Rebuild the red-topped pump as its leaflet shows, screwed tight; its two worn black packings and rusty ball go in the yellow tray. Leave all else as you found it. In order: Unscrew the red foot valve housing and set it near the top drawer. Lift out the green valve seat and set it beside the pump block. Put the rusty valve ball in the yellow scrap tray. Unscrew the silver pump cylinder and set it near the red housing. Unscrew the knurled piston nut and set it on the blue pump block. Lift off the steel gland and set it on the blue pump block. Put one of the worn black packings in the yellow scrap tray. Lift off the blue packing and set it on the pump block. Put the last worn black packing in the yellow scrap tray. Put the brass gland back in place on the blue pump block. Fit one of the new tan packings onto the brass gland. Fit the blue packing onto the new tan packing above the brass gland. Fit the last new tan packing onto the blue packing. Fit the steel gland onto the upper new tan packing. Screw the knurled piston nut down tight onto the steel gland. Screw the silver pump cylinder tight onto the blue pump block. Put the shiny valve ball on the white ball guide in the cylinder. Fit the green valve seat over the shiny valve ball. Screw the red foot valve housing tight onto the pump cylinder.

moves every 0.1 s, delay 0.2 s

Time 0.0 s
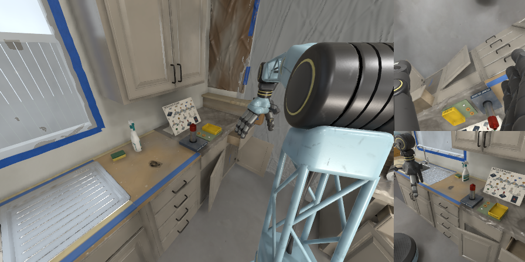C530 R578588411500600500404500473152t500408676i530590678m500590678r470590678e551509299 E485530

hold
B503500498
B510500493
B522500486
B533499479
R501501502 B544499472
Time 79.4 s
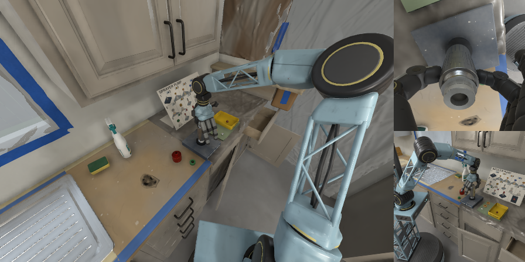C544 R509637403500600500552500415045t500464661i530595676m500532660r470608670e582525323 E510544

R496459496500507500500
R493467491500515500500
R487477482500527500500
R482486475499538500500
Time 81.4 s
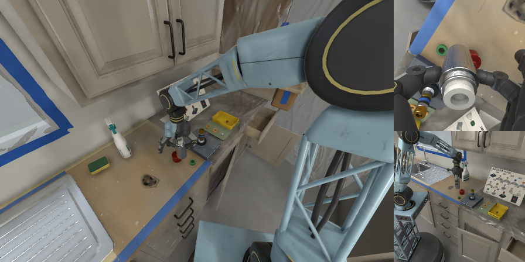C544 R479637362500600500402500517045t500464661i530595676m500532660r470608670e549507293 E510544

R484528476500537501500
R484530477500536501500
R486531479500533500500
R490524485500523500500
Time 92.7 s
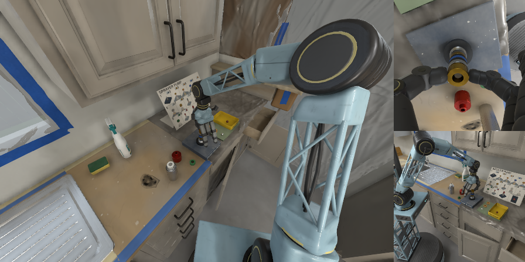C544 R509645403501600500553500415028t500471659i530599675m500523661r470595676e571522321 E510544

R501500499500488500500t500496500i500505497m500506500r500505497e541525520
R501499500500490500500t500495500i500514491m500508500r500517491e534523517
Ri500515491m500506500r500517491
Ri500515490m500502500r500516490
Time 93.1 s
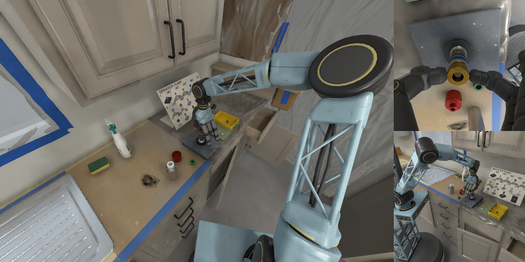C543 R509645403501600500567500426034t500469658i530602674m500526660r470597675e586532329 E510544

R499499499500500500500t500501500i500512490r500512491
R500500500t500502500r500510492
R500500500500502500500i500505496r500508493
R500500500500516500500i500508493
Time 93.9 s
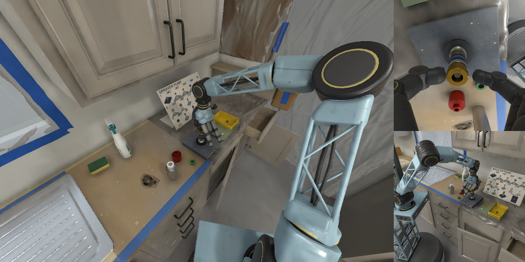C543 R509645403500600500544500410039t500468658i530625657m500530660r470624657e582529327 E510544

R500499500500552500500
R499500500500552500500
R499500500500551500500
R500500500500550500500
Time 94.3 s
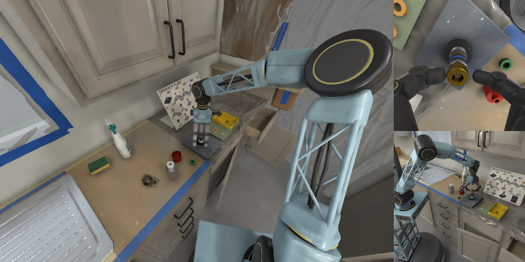C544 R508645403500600500475500403039t500468658i530625657m500530660r470624657e573523322 E510544

R500499500500549500500
R500499500500549500500
R499500501500549500500
R500500501500550500500e486496495
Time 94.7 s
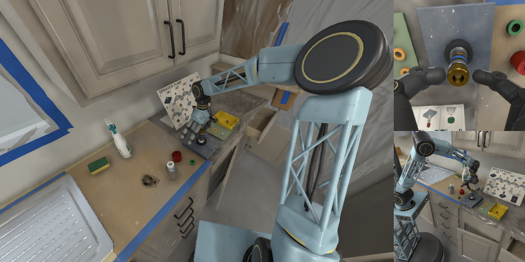C543 R508645403500600500418500443039t500468658i530625657m500530660r470624657e565520319 E510544

R500500501500550500500
R501500500500550500500
R500500500500549500500
R500500500500549500500
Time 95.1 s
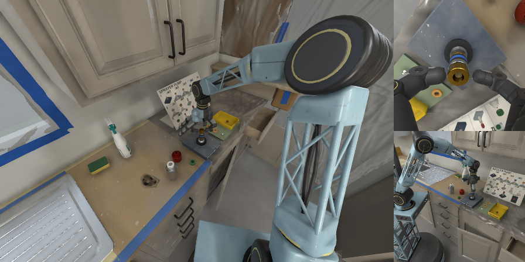C543 R508645403500600500400500509039t500468658i530625657m500530660r470624657e559518316 E510544

R501500500500549500500
R501500501500550500500
R500500500500550500500
R500500500500550500500
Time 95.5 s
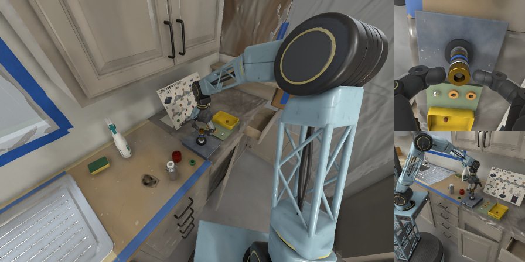C543 R508645403500600500429500570039t500468658i530625657m500530660r470624657e553517314 E510544

R501500500500549500500
R501499500500548500500
R501499500500547500500
R501500499500547500500
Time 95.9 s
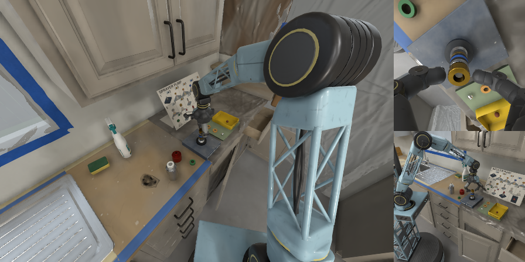C544 R509645403500600500490500600039t500468658i530625657m500530660r470624657e547516312 E510544

R501501500500547500500
R500500499500548500500
R500500500500548500500
R500500499500548500500
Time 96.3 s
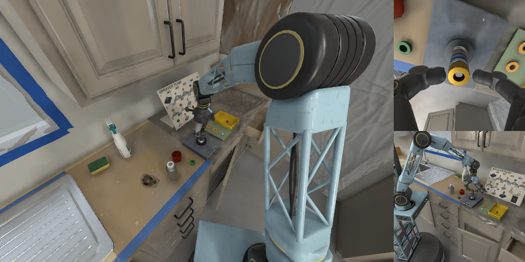C543 R509645403500600500553500585039t500468658i530625657m500530660r470624657e542515310 E510544

R501500500500547500500
R501500499500547500500
R500500499500548500500
R500500499500548500500
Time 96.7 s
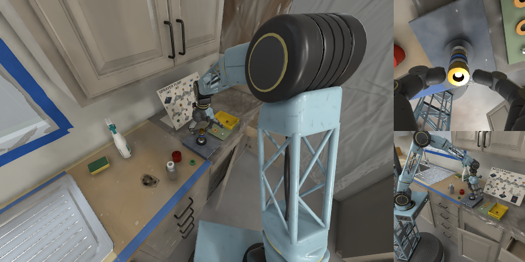C543 R509645403500600500594500533039t500468658i530625657m500530660r470624657e537515308 E510544

R500500500500547500500
R500500500499547500500
R500500500499548500500
R499500500500548499500
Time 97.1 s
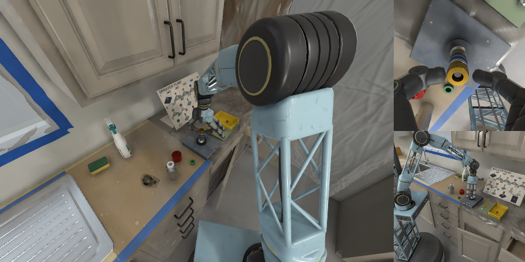C543 R509645403500600501595500468039t500468658i530625657m500530660r470624657e532515307 E510544

R500500499500547499500e489501497
R500500499500541500500t500503500m500496500
R501500500500528500500t500505500m500495500
R500500500500517500500t500505500m500495500
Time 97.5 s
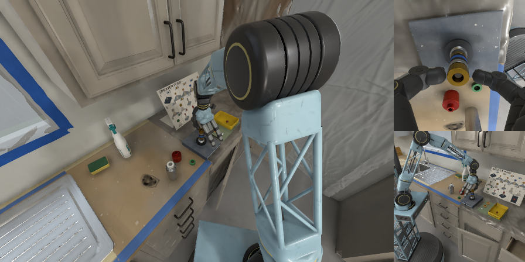C543 R509645403500600500555500416039t500468658i530625657m500530660r470624657e528516305 E510544

R499500500500511500500t500499500m500495500
R500500499500511500500m500495500e492501498
R501500499500511500500t500499500m500499500
R500500499500511500500t500508496i500497503m500489494r500497503
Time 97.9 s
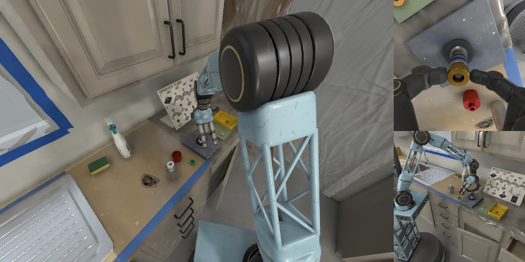C544 R509645403500600500532500405030t500470658i530625657m500524660r470624657e526516305 E510544

R500501500500511500500t500517492i500493506m500477486r500494505
R500500500500510499500t500523487i500493506m500468478r500493506
Rt500522489i500492506m500470480r500492506
R500498500500502500500t500523489i500492506m500468480r500492506
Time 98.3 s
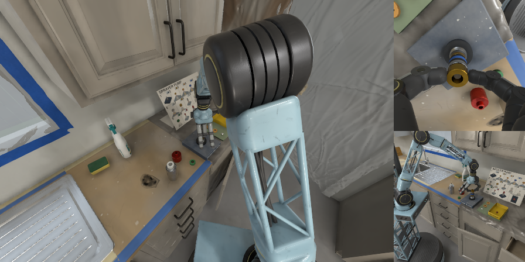C544 R509645402500600500517500401026t500472657i530621660m500521659r470621660e515519302 E510544

Rt500522489i500492506r500492506
Ri500492505r500492505
Ri500492505m500467479r500492505
Ri500492505r500492505
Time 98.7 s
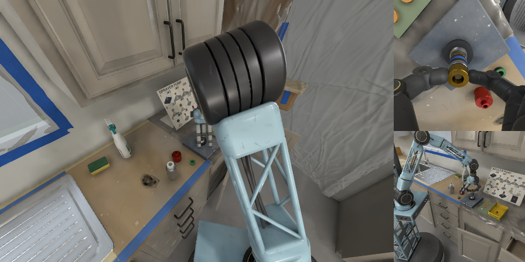C544 R509645403500600500513500401025t500473657i530611667m500522659r470611667e513519302 E510544

R500499500500494500500i500492505r500492505
R500499500500478500500i500492504r500492504e504498500
R500499500501462500500
R501499499501453500500r500496502
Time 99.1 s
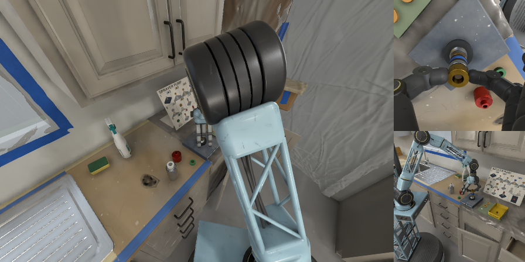C543 R509645403500600500519500402025t500473657i530602673m500522659r470602673e514519302 E510544

R501499499500451500500i500497501r500497501
R500499500500450500500
R500499499500450501500
R500498499501450501500
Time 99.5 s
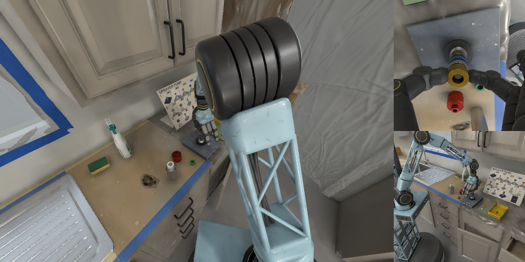C544 R509645403501600500574499432025t500473657i530596676m500522659r470596676e520518304 E510544

R500499499501451500500
R500499499501451500500
R500498499500452500500
R501498499500452501500
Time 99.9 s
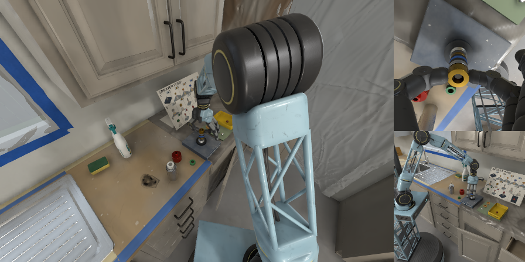C544 R509645403501600500600499495025t500473657i530595676m500522659r470595676e526517305 E510544

R501498499500452501500
R501498499500452501500
R501498499500452500500
R501498499500452500500
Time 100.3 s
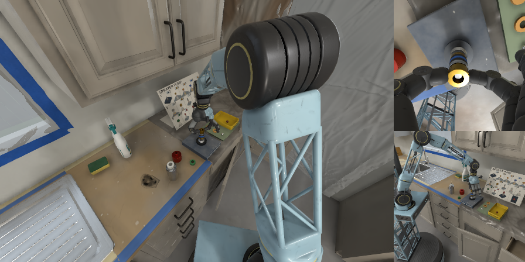C544 R509645403501600500582499558025t500473657i530595676m500522659r470595676e531516307 E510544

R501498499500452501500
R501498499500452501500
R501498499500452500500
R501498499500452500500
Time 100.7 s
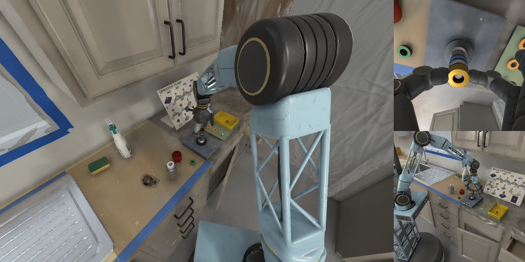C544 R509645403500600501529499596025t500473657i530595676m500522660r470595676e537516308 E510544

R501498499499452500500
R501498499499452500500
R501498499499452500500
R501498499500452501500
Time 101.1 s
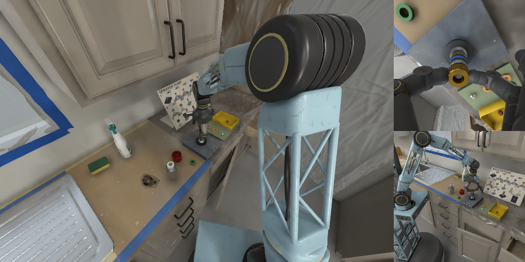C544 R508645403501600500463500593025t500474658i530595676m500522660r470595676e541516310 E510544

R501498499500452501500
R501498499500452500500
R501498500500452499500
R501498500500452500500
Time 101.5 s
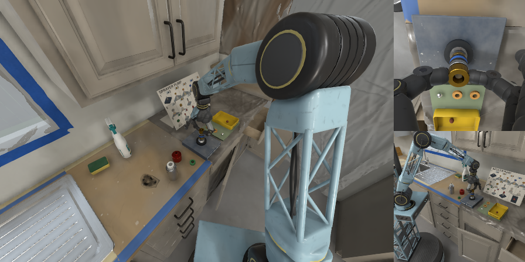C544 R508645403500600501413500550025t500474658i530595676m500522660r470595676e547516311 E510544

R501498500500452500500
R501498500500452500500e510502503
R501498500500452499500
R500498499500452500500
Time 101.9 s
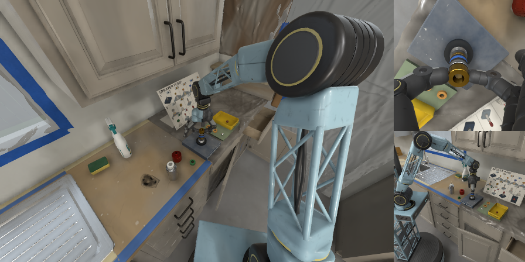C544 R508645403500600501401500485025t500474658i530595676m500522660r470595676e552516313 E510544

R501498499500452500500
R501498499500452500500
R500498500500451499500
R500498500500450500500
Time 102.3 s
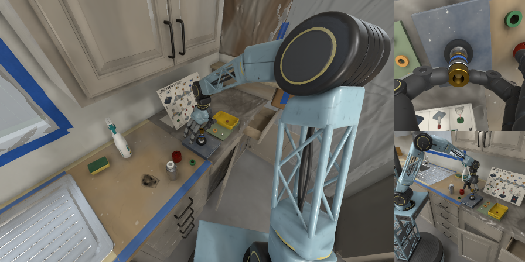C544 R508645403500600500432500427025t500474658i530595676m500522660r470595676e557517315 E510544

R500498499500450500500
R500498499501450500500
R500498499501450500500
R500497499500454500500t500514493m500476487
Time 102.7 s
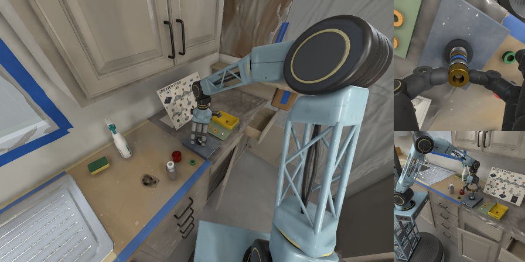C544 R509645403500600500494500400025t500474658i530595676m500522660r470595676e564519318 E510544

R500498499500465500500t500504499m500494498
R500498499500477500500t500499500m500499500e515505505
R500499498500483500500m500500499e528512512
R500500499500484500500t500500499m500500499e543522520
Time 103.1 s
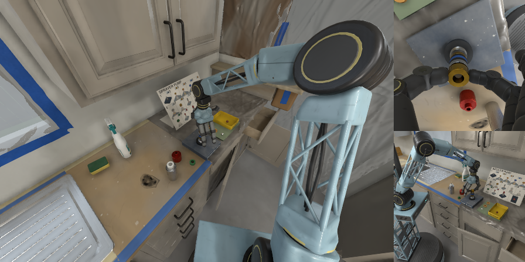C544 R509645403500600500549500413027t500472659i530595676m500523661r470595676e570522321 E510544

R501500499500484500500t500500499m500500499e551531525
R501499500501488501500t500498499m500503500e541527520
R500499500500494501500t500496499i500512494m500507500r500512494
Rt500496499i500520489r500517491
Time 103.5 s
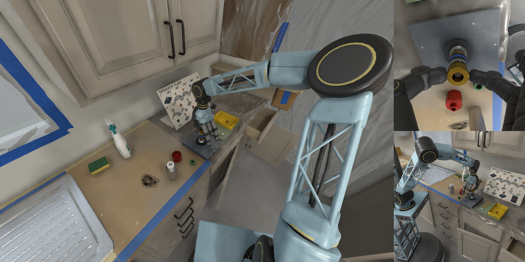C543 R509645403501600500567499426030t500470658i530595676m500524660r470595676e586532329 E510544

R499500500500500500500i500520488m500504500r500517490
Rt500501500i500516489m500501500r500516489
R501500500500504500500i500511491r500513490
R500500499500520500500i500507494r500510492
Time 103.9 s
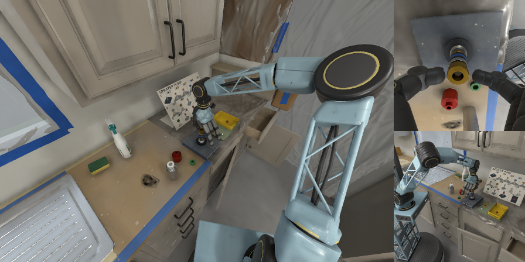C544 R509645403500600500569500428040t500466657i530615665m500530660r470612667e588533330 E510544

R499500499500537500500
R499499499500548500500i500502498
R499499500500551500500
R500500500500552500500i500501499r500501499
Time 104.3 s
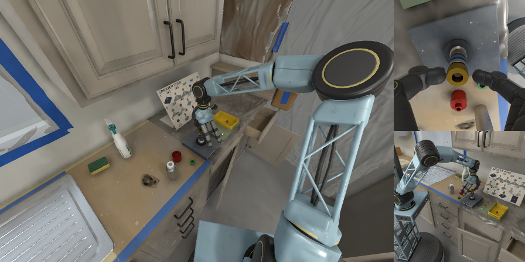C543 R509645403500600500542500409039t500468658i530623658m500530660r470623658e582528327 E510544

R500500500500552500500
R499500500500551500500
R499499500500550500500
R499499500500550500500
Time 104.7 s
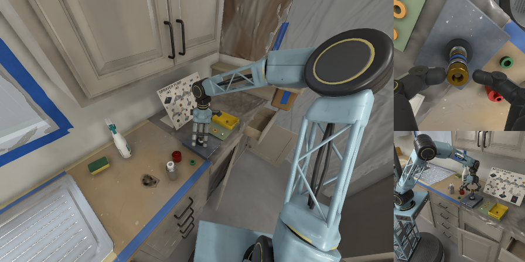C543 R509645403500600500471500404039t500468658i530624657m500530660r470624657e573523322 E510544

R500500500499550500500
R500500500499550500500
R500501501500549500500
R500500501500549500500
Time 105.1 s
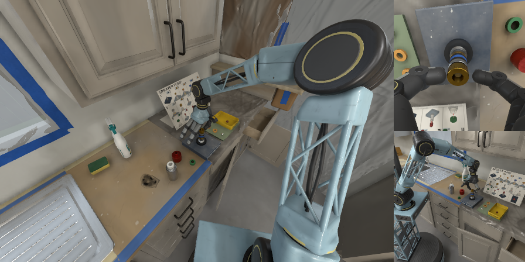C543 R508645403500600500416500446039t500468658i530624657m500530660r470625657e565520319 E510544

R500499500500549500500
R501500500500550500500
R500500500500550499500e487497495
R500500500500550500500
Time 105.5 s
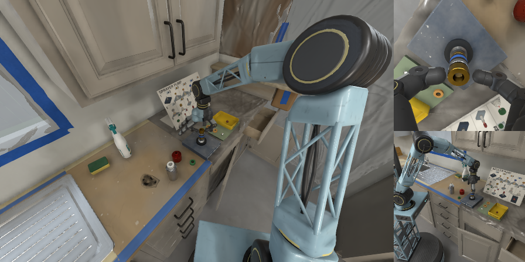C544 R508645403500600500401500512039t500468658i530624657m500530660r470625657e558518316 E510544

R501500501500549500500
R501500500500549500500
R500500500500549500500
R500500500500550500500
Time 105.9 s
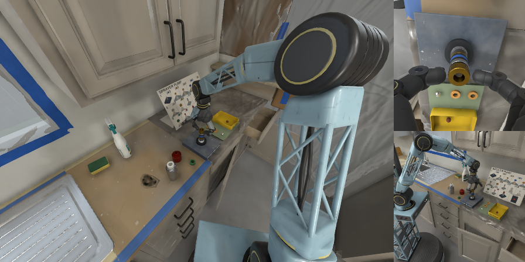C543 R508645403500600500431500573039t500468658i530624657m500530660r470625657e553517314 E510544

R501499500500549500500
R501499500500548500500
R501500500500548500500
R501501500500548500500
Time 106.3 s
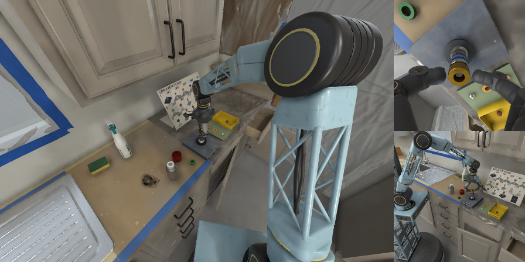C543 R509644403500600500493500600039t500468658i530624657m500530660r470625657e548516312 E510544

R501500500500547500500
R500500499500547500500
R500500499500547500500
R500500499500548500500
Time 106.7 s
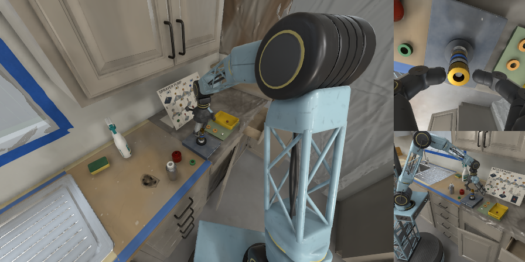C544 R509644403500600500556500583039t500468658i530624657m500530660r470625657e543515310 E510544

R501500500500548500500
R501500500500548499500
R500500499499547500500
R500500499500547500500
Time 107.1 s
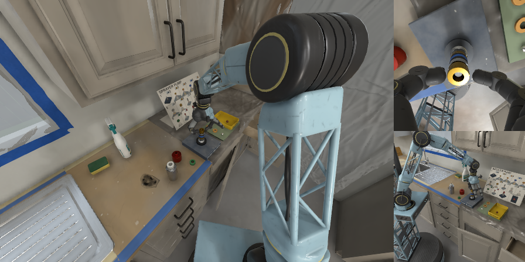C543 R509645403500600501595500530039t500468658i530624657m500530660r470625657e537515308 E510544

R501500499500548500500
R500500499500548499500
R499500500500547500500
R499500500500547500500
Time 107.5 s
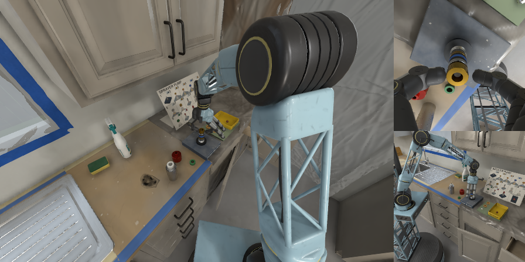C543 R509645403500600500593500464039t500468658i530624657m500530660r470625657e532515306 E510544

R500500500500547500500m500499500
R500500500500539500500t500504500m500496500
R500500500500525500500t500505500m500495500
R500499499500515500500m500495500
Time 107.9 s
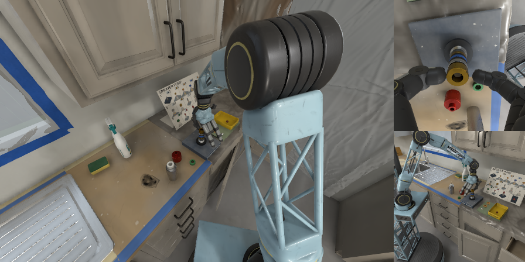C543 R509645403500600501552500415038t500468658i530624657m500529660r470625657e527516305 E510544

R500500500499511500500t500499500m500495500
R500500500499511500500m500495500
R501501500500511500500m500495500
R501500499500511500500t500505498i500499501m500492496r500499502
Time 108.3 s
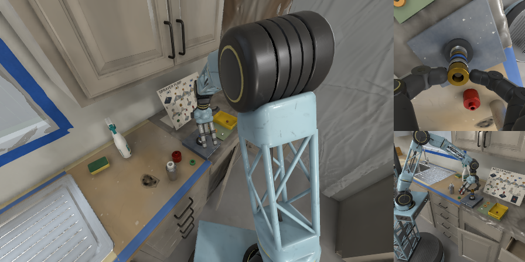C543 R509645403500600500532500405030t500470658i530624657m500524660r470625657e526516305 E510544

R499501499500511499500t500514494i500494505m500480488r500495504
R499500501500509499500t500522489i500493506m500470480r500493506
Rt500522489i500492506m500469479r500492506
R500499500500502500500t500522489i500492506m500467479r500492506
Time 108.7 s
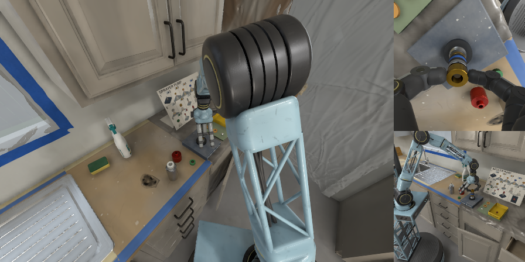C544 R509645402500600500516500401026t500472657i530621660m500521659r470622659e514519302 E510544

Rt500522489i500492506r500492506
Ri500492505m500466478r500492505
R500499500501498500500i500492505r500492505
R500499500501485500500i500492505r500492505
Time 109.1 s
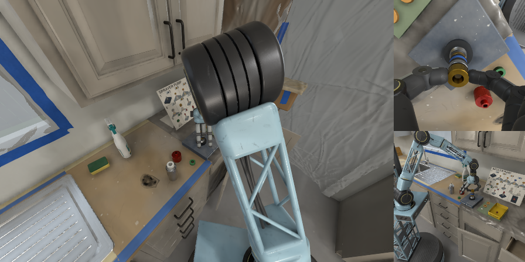C544 R509645403500600500513500401025t500473657i530612667m500521660r470612667e513519302 E510544

R501499500501468500500i500492505r500492505
R501499500500455500500i500492504r500492504
R501499500500451500500i500493503r500492504
R500499500500450501500i500495502r500494503
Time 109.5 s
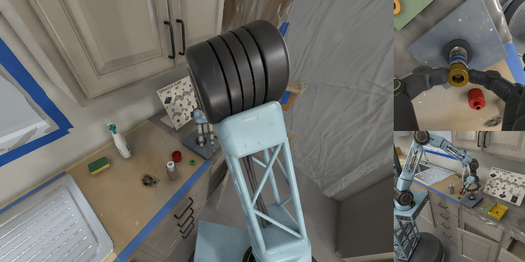C544 R509645403500600500540500408025t500473657i530602673m500521660r470602673e516518302 E510544

R500499499501450501500i500496502r500496502
R500499499501450501500
R500499499501451500500
R500499499500451500500
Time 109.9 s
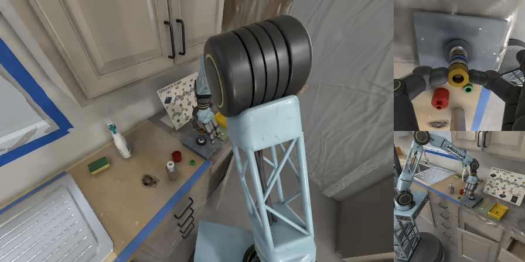C544 R509645403500600500590499456025t500473657i530595676m500521660r470595676e523517304 E510544

R500499499500452501500
R500499499500452501500
R501499499501452501500
R500499499500452501500
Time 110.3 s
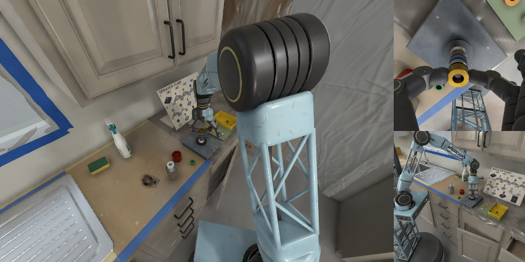C544 R509645403501600500598499521025t500473657i530594676m500521660r470595676e528516306 E510544

R501499499500452501500
R501499499500452501500
R501499499500452501500
R501499499499453501500
